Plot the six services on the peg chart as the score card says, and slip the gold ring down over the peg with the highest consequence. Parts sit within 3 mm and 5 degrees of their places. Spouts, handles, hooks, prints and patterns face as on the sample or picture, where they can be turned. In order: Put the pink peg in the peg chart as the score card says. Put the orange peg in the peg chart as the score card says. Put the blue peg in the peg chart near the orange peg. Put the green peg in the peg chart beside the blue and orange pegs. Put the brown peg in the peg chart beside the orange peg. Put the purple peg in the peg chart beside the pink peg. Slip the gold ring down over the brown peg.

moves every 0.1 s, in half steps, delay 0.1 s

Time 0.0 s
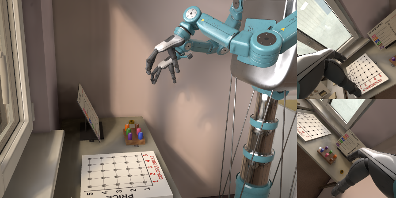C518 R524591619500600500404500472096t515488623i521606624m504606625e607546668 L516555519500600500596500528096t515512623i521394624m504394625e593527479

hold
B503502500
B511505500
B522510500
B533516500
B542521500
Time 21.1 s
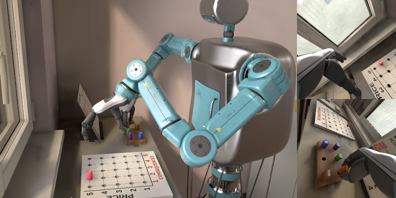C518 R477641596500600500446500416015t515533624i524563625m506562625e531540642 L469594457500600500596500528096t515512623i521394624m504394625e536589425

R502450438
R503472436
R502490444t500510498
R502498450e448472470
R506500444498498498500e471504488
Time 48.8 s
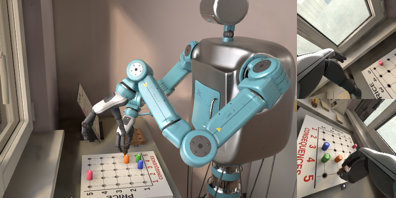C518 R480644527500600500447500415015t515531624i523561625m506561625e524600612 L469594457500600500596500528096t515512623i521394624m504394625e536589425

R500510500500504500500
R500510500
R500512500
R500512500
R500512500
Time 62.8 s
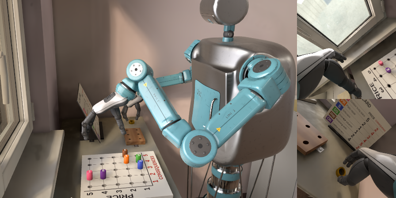C518 R481651634500600500402500481042t515518624i524575625m506575625e572582635 L469594457500600500596500528096t515512623i521394624m504394625e536589425

R500516500
R500516500t500503500i500497500m500497500
R500512500t500509500i500491500m500491500
R500508500t500503500i500499500m500499500
Rt501506499i499497499m500497499
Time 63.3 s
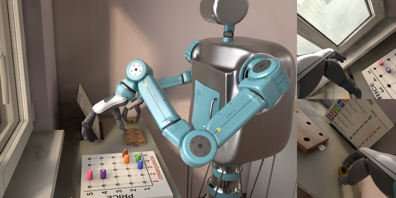C518 R481655634500600500402500481032t515523624i524570626m506570626e572583634 L469594457500600500596500528096t515512623i521394624m504394625e536589425

Rt500499500i500495500m500496500
R500500500i500495500
Ri500499500m500501500
Rt501505499m500500499
Rt501511498i499499499m500498499
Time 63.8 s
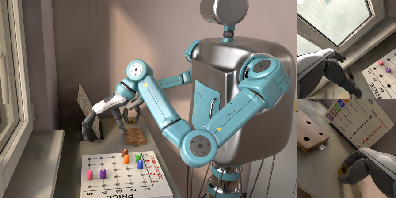C518 R481655634500600500402500481030t515523624i524567625m506568625e572583634 L469594457500600500596500528096t515512623i521394624m504394625e536589425

Rt501512498i499496499m500495499
Ri499495499m500495498
Rt500510498i499493499m500493498
hold
R500498500
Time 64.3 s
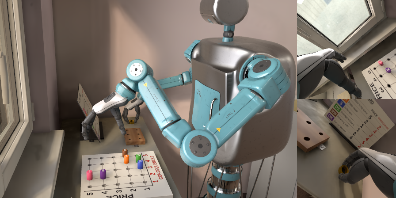C518 R481655634500600500402500481027t515526624i523567625m506568625e572583634 L469594457500600500596500528096t515512623i521394624m504394625e536589425

R500488500
R500472500
R500450498
R501434492
R500428474
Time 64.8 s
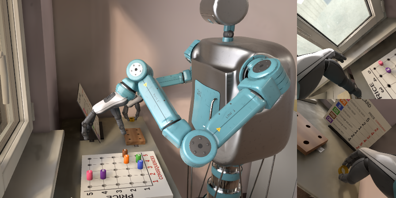C518 R481647633500600500402500481027t515526624i523567625m506567625e574580636 L469594457500600500596500528096t515512623i521394624m504394625e536589425

R499432454
R499452430
R498472410
R497488396
R498496392
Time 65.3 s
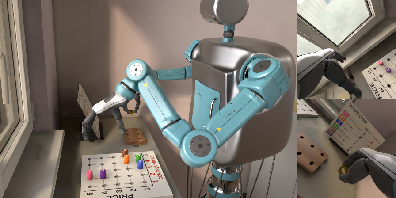C518 R481634616500600500402500481027t515526624i523567625m506567625e574581635 L469594457500600500596500528096t515512623i521394624m504394625e536589425

R498500390
R498500390
R498500390
R498500392
R498498392
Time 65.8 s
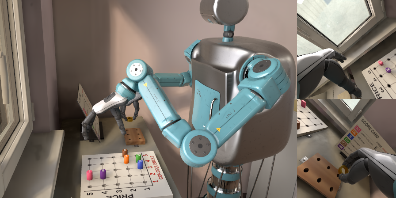C518 R481634587500600500402500481027t515526624i523567625m506567625e564592630 L469594457500600500596500528096t515512623i521394624m504394625e536589425

R498498392
R500500390
R500502390
R500500390
R498500390
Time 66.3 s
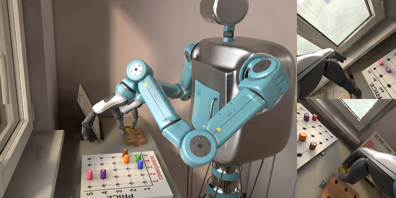C518 R480634558500600500402500481027t515526624i523567625m506567625e549608613 L469594457500600500596500528096t515512623i521394624m504394625e536589425

R498500390
R500502392
R501512406
R499522424
R499528456
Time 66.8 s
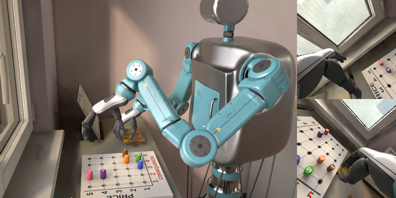C518 R480636530500600500402500481027t515526624i523567625m506567625e540617590 L469594457500600500596500528096t515512623i521394624m504394625e536589425

R501526484
R502518498
R500508500
hold
hold
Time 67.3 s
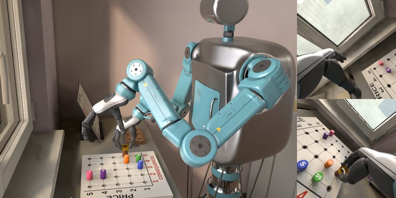C518 R480641527500600500402500481027t515526624i523567625m506567625e541618589 L469594457500600500596500528096t515512623i521394624m504394625e536589425

hold
hold
R500504500
R498508500
R498510500
R500510500
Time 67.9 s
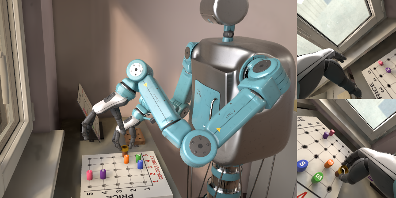C518 R479642527500600500402500481027t515526624i523567625m506567625e541618589 L469594457500600500596500528096t515512623i521394624m504394625e536589425

R502510500
R500512502
R500512502
R500512500
R500510498
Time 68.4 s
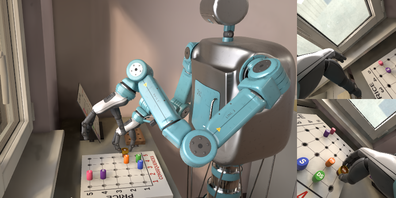C518 R479645527500600500402500481027t515526624i523567625m506567625e543618590 L469594457500600500596500528096t515512623i521394624m504394625e536589425

R500510500
R500510500
R500512500
R500512500t499511497i500495498m500495498
R500510500
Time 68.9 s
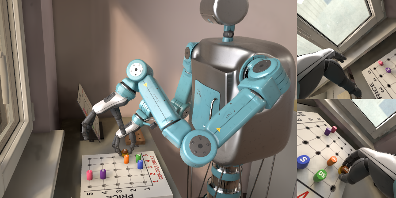C518 R479648527500600500402500481027t515526624i523567625m506567625e544618590 L469594457500600500596500528096t515512623i521394624m504394625e536589425

R500510500
R500510500
R500508500
hold
hold
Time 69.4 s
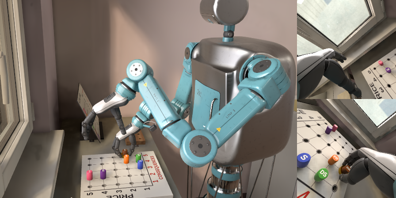C518 R479650527500600500402500481026t513526624i524566625m506567625e544618590 L469594457500600500596500528096t515512623i521394624m504394625e536589425

R500502500500502500500t501505499i500498500m500497499
Rt501500500i500500501m500499500
Rt500499500i500501500m500501500
Rt500499500i500502500m500502500
Rt500498500i500502499m500503500
R500498502t500497500i500503500m500503500
R500490502t500494500i500505500m500505500
R500478500t501497500i500504500m500503500
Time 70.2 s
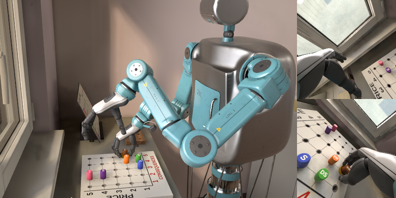C518 R479650527500600500402500482034t514522624i524570625m506571625e544618590 L469594457500600500596500528096t515512623i521394624m504394625e536589425

R500460498t501493500i500508500m500507500
R500442498t501489500i500512500m500511500
R504432500t501486500i500515500m500514500
R510428503
R524432506
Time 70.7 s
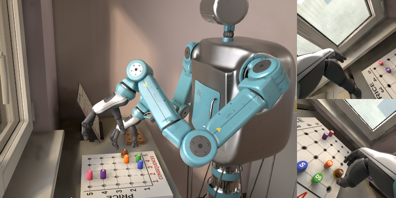C518 R480636527500600500402500482063t515508624i524586625m506586625e540618587 L469594457500600500596500528096t515512623i521394624m504394625e536589425

R539438509e488498493
R551450510e500500498
R553464510e508502499
R534480504e506502496
R512494501
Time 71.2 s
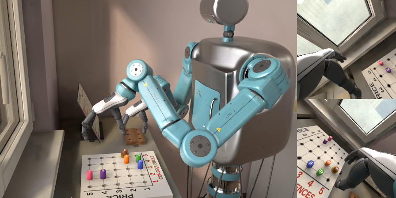C518 R491623529500600499402500482069t515505624i524589625m506589625e540618587 L469594457500600500596500528096t515512623i521394624m504394625e536589425

hold
hold
hold
hold
hold
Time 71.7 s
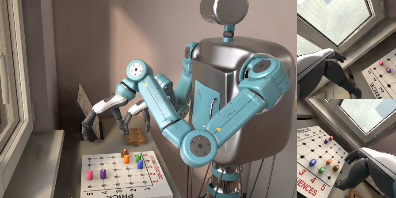C518 R492623529500600500402500482069t515505624i524589625m506589625e540618586 L469594457500600500596500528096t515512623i521394624m504394625e536589425

hold
hold
hold
hold
hold
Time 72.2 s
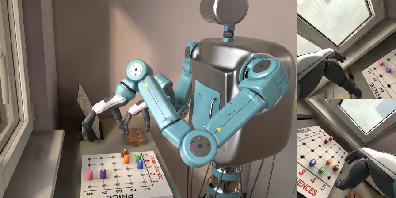C518 R492623529500600500402500482069t515505624i524589625m506589625e540618586 L469594457500600500596500528096t515512623i521394624m504394625e536589425

done
